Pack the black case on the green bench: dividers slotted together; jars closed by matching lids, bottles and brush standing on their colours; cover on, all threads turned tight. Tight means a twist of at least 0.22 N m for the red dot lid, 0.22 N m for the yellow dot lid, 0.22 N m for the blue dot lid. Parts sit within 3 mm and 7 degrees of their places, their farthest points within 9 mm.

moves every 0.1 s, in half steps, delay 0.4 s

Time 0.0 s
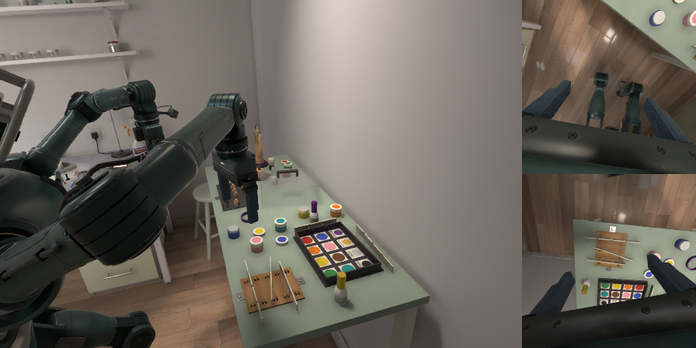C524 R484581389501600500446501584110e459539319 L418578460501600499554499416110e355537498

hold
B503500498
B512501493
B524501487
B536501480
B546501474
B554502469
B559502466
B564501463
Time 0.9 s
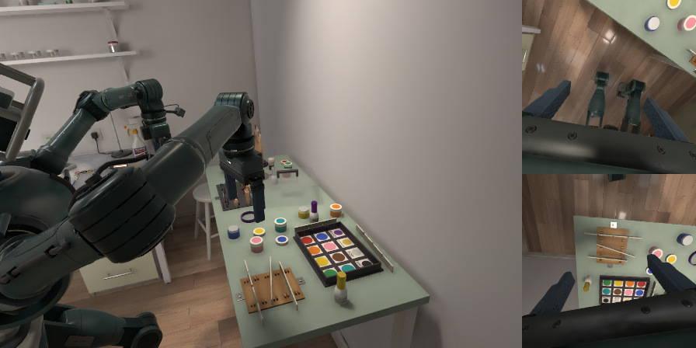C524 R492581390501600500449501586110e464539320 L428578463501600499551499414110e366537503

B567501461
B567501461
B563501464
B559501466
B553501469
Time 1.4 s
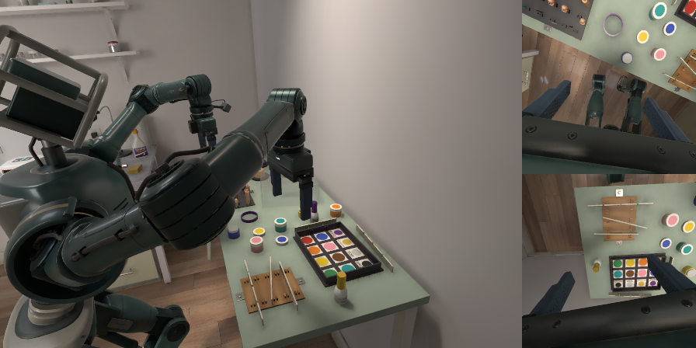C524 R519581389501600500461500592110e483539323 L466578469501600499539499408110e410537517

B544502474
B533502481
B522501487
B511500493
hold
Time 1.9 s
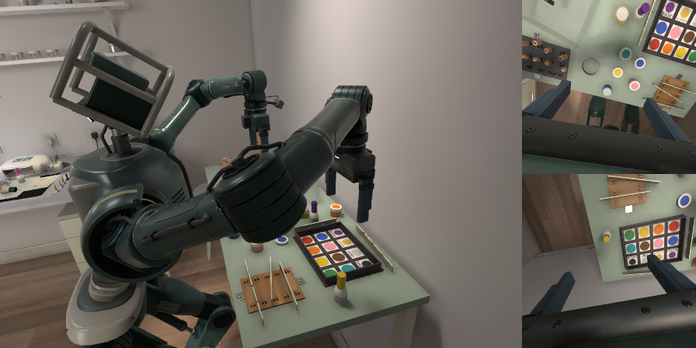C524 R545581384500600500472500596110e501539324 L502578471500600499528499404110e451537525

hold
hold
hold
hold
hold
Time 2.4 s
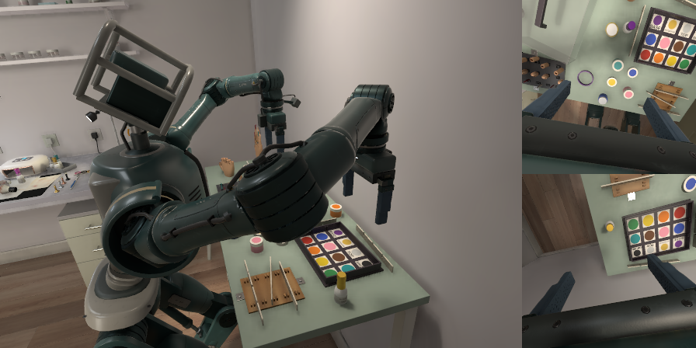C524 R550581383501600500475501597110e504539324 L509578471500600499525499403110e460537526

hold
Le512518505
Le520534507
Le524540508
L500500500e524540506
L497508486500492500460e526538500
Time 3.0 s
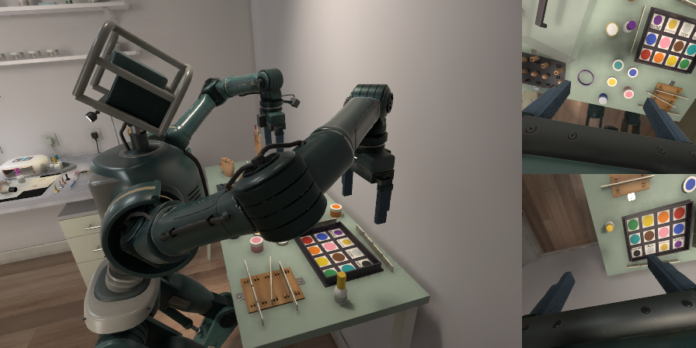C524 R550581383501600500475501597110e504539324 L509578471500600499525499403110e461538526

L491526463500480500460e527524490
L484540439500466500460
L477550422500456500460
L476558414500452500460
L476560412500450500460
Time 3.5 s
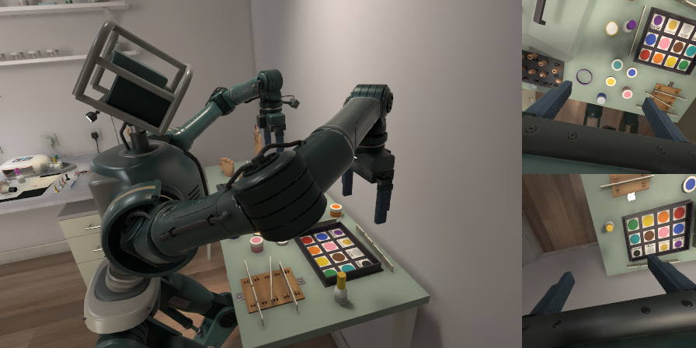C524 R550581383500600500475501597110e505539324 L508581467500600499532499405097e467547526

L476560412498450500460
L476558412498450500461e536490442
L476558414500448500500
L478556414500450500500
L476558412498450500500
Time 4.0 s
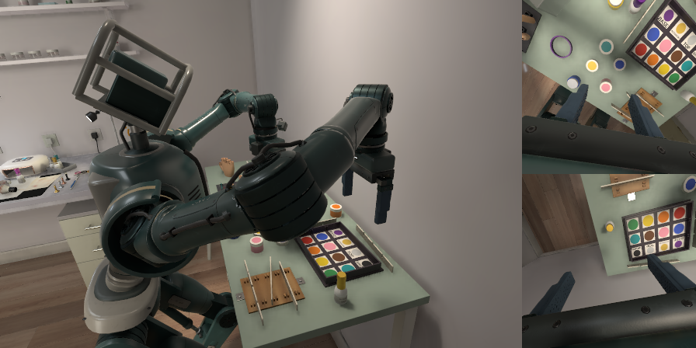C524 R550581383501600500475501597110e505539324 L502595445501600500569500427052e477547515

L476558412498448500500
L476558414498448500500
L478558412500450500500
L478558414500450500500
L476558412498450498500
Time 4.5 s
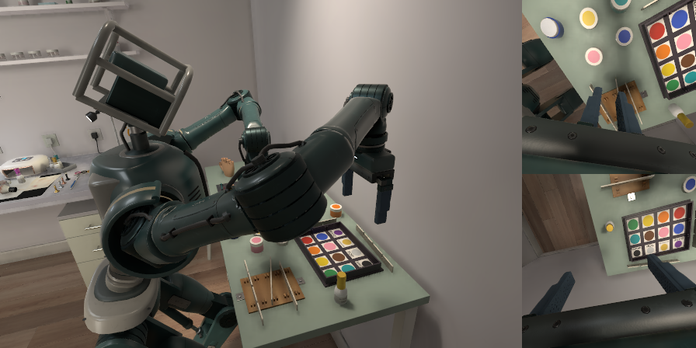C524 R550581383501600500475501597110e504539324 L495611422500600500594500466022e487546495

L478554418498452498500e508510408
L481546430500458500500e502508420
L487532453500472500500e500510446
L494514477498488500500
hold
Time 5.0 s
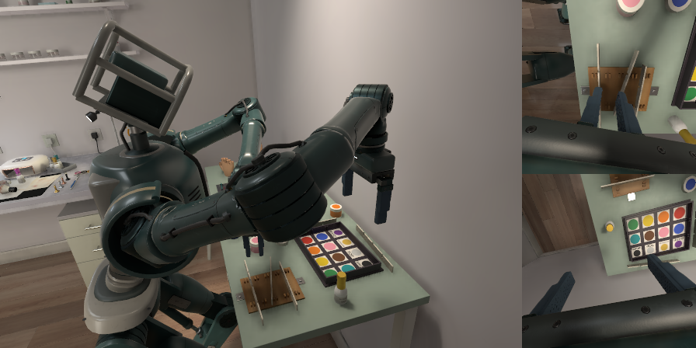C524 R550581383501600500475501597110e505539324 L489627399500600500599500511022e492549469

hold
hold
L502530504500500500492
L502558506
L500564504
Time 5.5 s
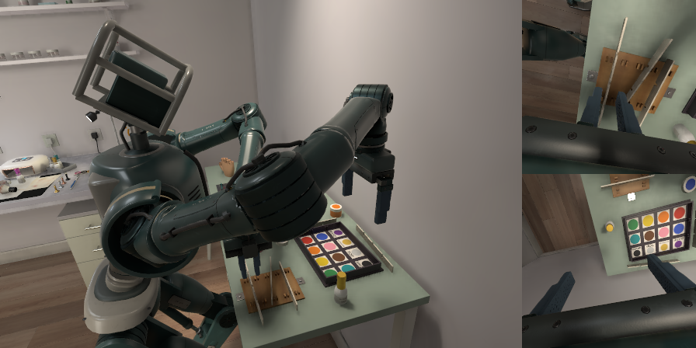C524 R550581383501600500475501597110e505539324 L487631392500600500597500524022e492550462

L498550500
L498530500
hold
hold
L500498500500502500486
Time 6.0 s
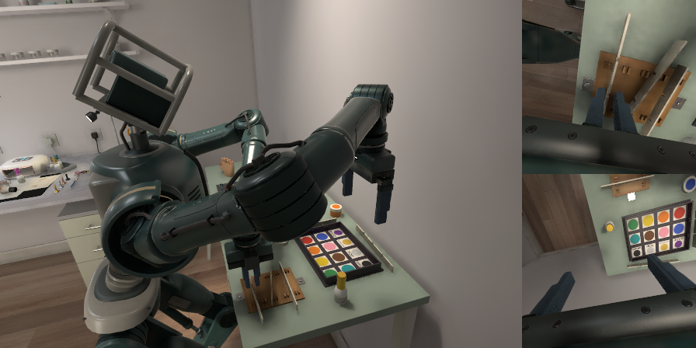C524 R550581383501600500475501597110e504539324 L487643393500600500597500524014e493556460

hold
L500500500
hold
hold
hold
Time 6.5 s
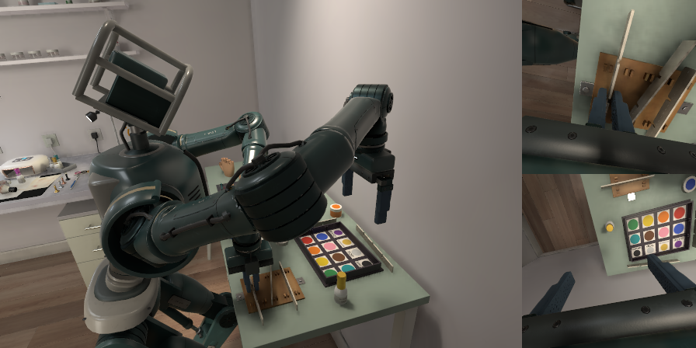C524 R550581383501600500475501597110e504539324 L487644393500600500597500523003e493556460

L504470502
L514442507
L541436521502498500500
L570450537
L589468546500498500500
L595486551
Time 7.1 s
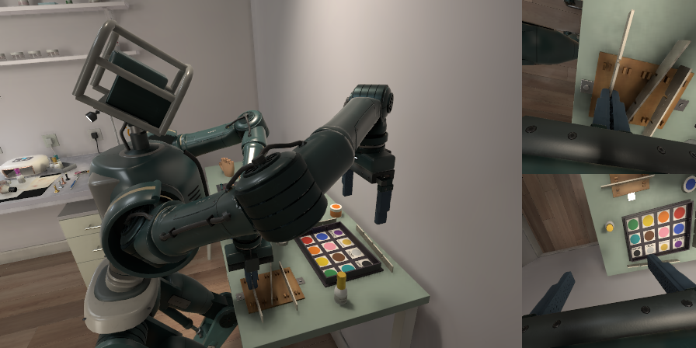C524 R550581383501600500475501597110e505539324 L489638394500600500597500523002e493554462

L599496553500498500500
L599498553
L599500553
L595500551
L597502551500498498500
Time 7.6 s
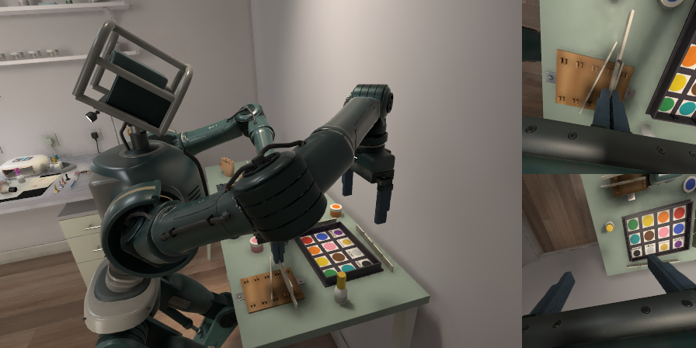C524 R550581383501600500475501597110e504539324 L511630405500600500597500525002e494554475

L597504551
L595510551
L591516546
L579524540500498500500
L562528530
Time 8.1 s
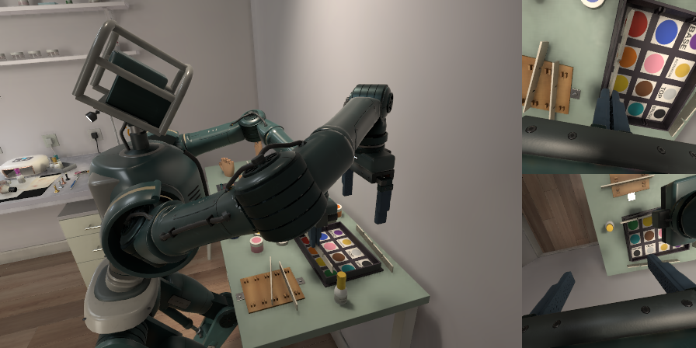C524 R550581383501600500475501597110e504539324 L537630420500600500597500526002e495560479

L535520518
hold
hold
L500500498
hold
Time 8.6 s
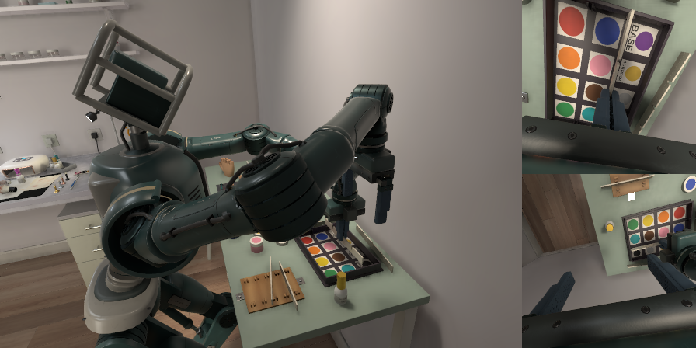C524 R550581383501600500475501597110e504539324 L555636429499600500596501527002e496569473

L500502500
L500510500498500498500
L502516500494500498500
L502514504
L499506508
L498504504502500500500
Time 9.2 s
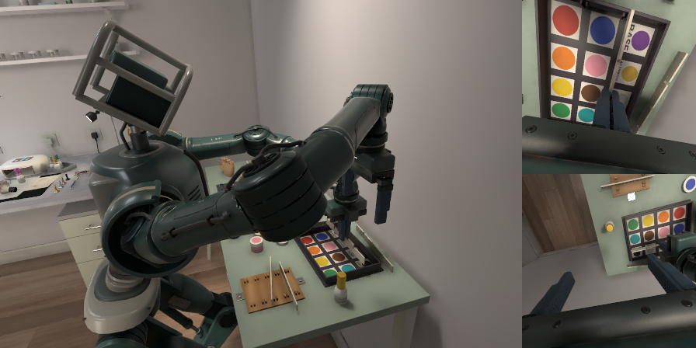C524 R550581383501600500475501597110e505539324 L555636429500600500596500527002e496570474

L500506500504500500500
L498506500
L494504498
L492504497
L490504497
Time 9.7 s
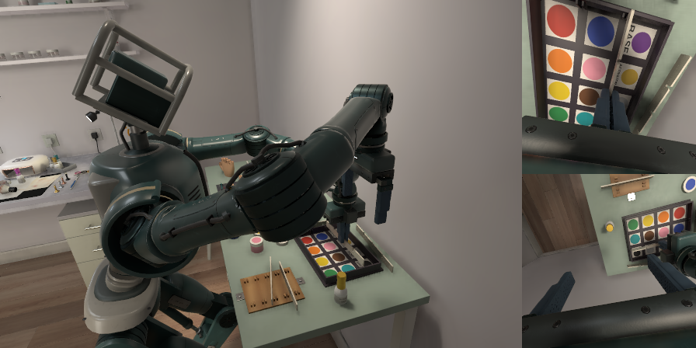C524 R550581383501600500475501597110e504539324 L555639430501600499596500527002e496571474

L494508498
L500510500
L506510502
L508508503
L504508502
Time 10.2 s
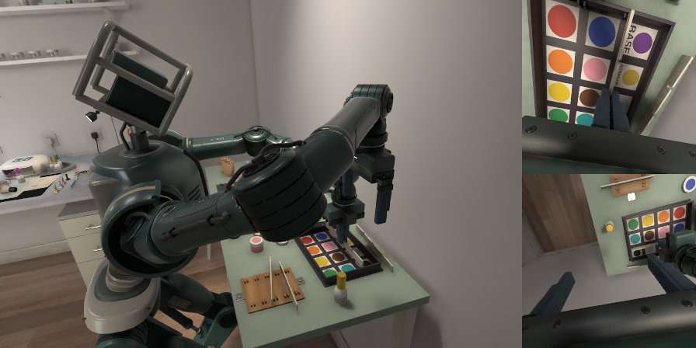C524 R550581383501600500475501597110e505539324 L554639430501600500596499527002e496570475

L498510500
L494510498
L492510497
L496518498
L500526500
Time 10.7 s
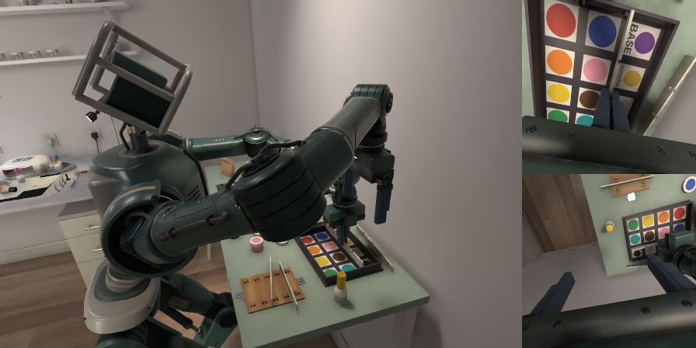C524 R550581383501600500475501597110e504539324 L555641430500600499596500527002e497572475

L500522500
hold
hold
L500508500
L500502498500500500516
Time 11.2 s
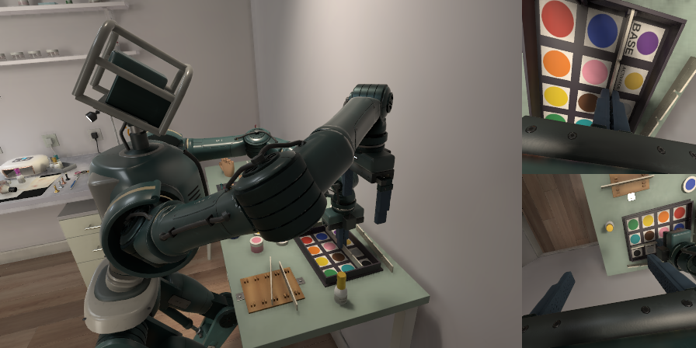C524 R550581383501600500475501597110e505539324 L555644430501600500596499527002e497573474

hold
hold
hold
hold
hold
L500470502
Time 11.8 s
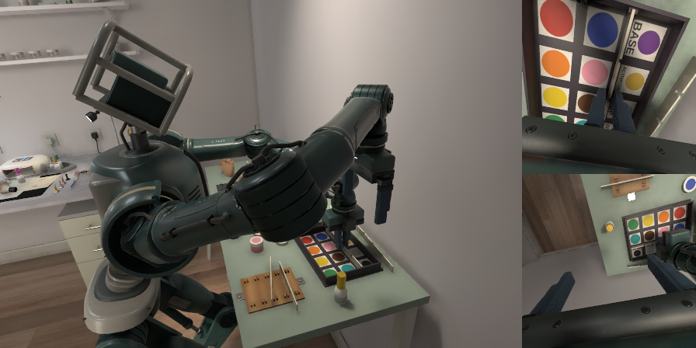C524 R550581383500600500475501597110e504539324 L555644429501600500596499527018e497573474

R502504504500504500460 L494444504500502500500
R509520519500520498460 L465436516500510500500e491442547
R520542535500538496460 L432448525500518502500
R528560554502554494460 L411460536500522502500
R534570565505564492460 L405476537500524502500
R535574567505570490460e528506554 L401482539500526502500
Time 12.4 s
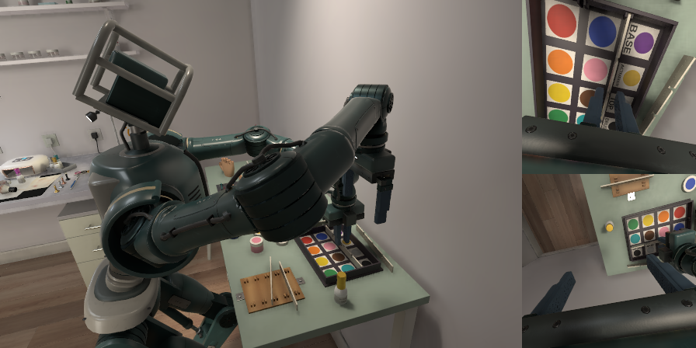C524 R550581383501600500477500597099e505539325 L553636430501600500597499525018e496566479

R537574567507572490460e528506560 L401482539500526502500
R537572567509570493463 L401482537500524502500
R537574567509570493500 L403482537500524502500
R537578569509572493500 L401482539502526502500
R535574569511570491500 L401482539502526502500e452476557
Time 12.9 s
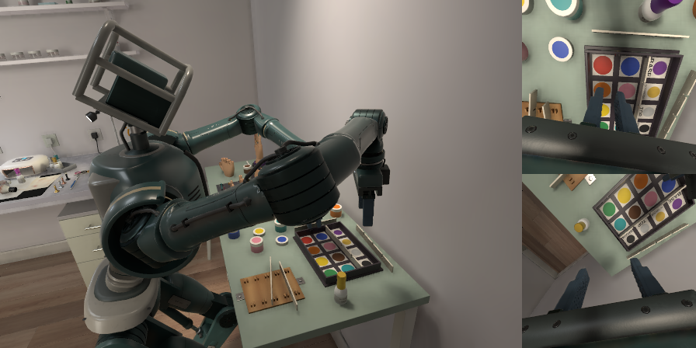C524 R559599399507600500532497595054e513541338 L530628440501600500600499504018e488555502

R537574567513570491500 L399482537500526502500e448478556
R536570565513568493500 L405482535500526502500
R532564556512560495500 L418484532500522502500
R527552546510548495500 L432488527500518502500
R516528527506528494500 L459494515
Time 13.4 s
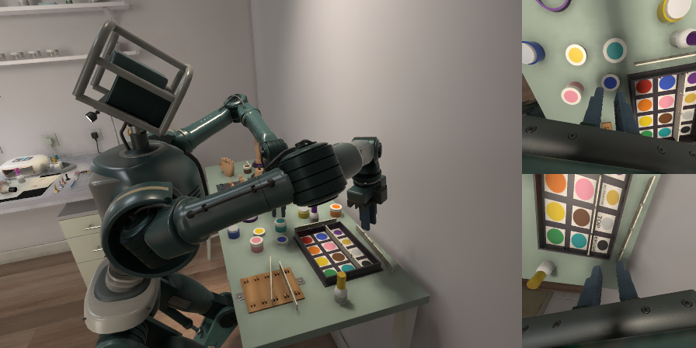C524 R569619417515599502582487556021e520548357 L504623450501600500598499481018e475549518

hold
R502500500
R500500498502500500500
hold
hold
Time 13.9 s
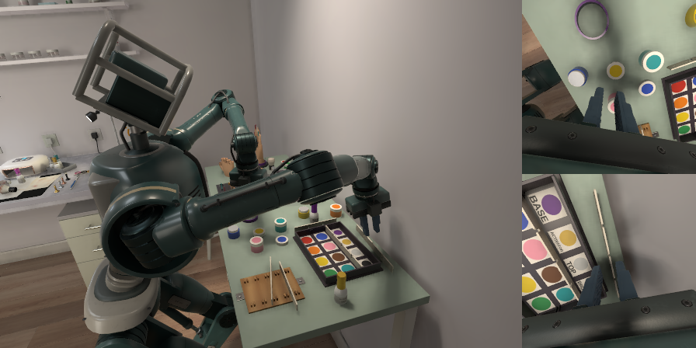C524 R575631428520598503597480517021e522555368 L487620456500600499594499466018e467548526

R504530502500500500493
R508558505
R508566503
R510552501e507542509
R506530500
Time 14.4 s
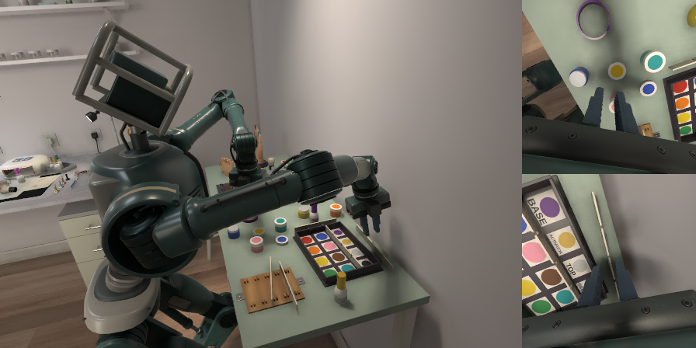C524 R575632428520598504597479516021e522556368 L487620456500600500594500467018e467548526

hold
hold
R500500500500500500485
R500500500
hold
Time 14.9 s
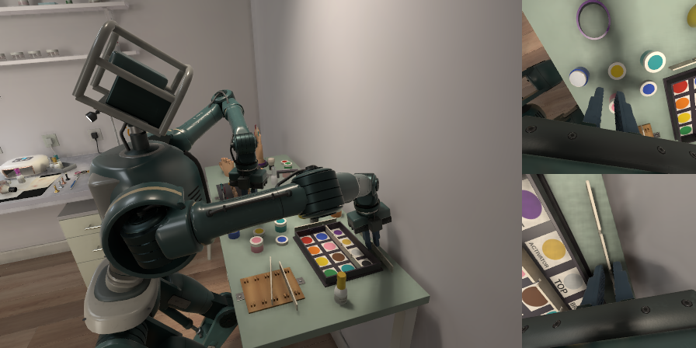C524 R577645429520598504597480516014e524565370 L487620456500600500594500466018e467548526

hold
hold
hold
R494474500
R486446499
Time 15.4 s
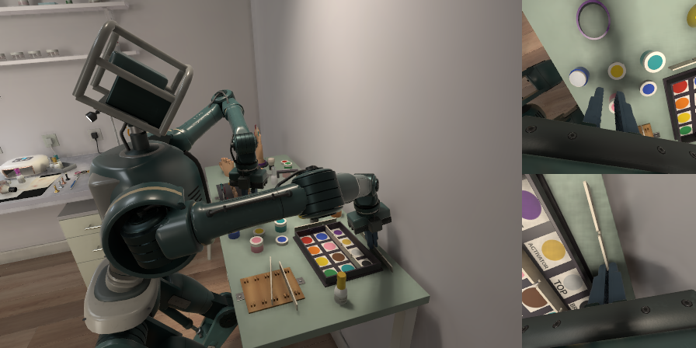C524 R577644429520598504597480516002e524564370 L487620456500600500594500467018e467548526

R464432495498498504500
R440438492497494510500
R418458492497494514500
R404482491497492516500
R396500491495492518500
R399510489497492518500
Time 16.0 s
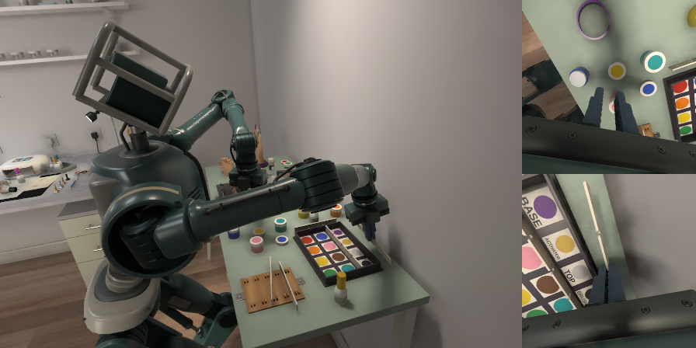C524 R571634428518598503597481518002e522555365 L487620456500600500594500467018e467548526

R416526492497494516500e499496488
R440534494497494512500e502504498
R468526498e502506502
Re502506500 L500500500
hold
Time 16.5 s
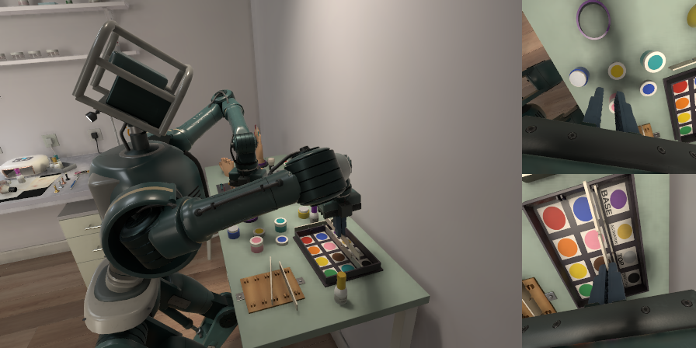C524 R546631426505600501597495525002e521550358 L487620456500600500594500467018e467548526

hold
R500512500504500502500
R498520498506500502500
R498516494
R500506494
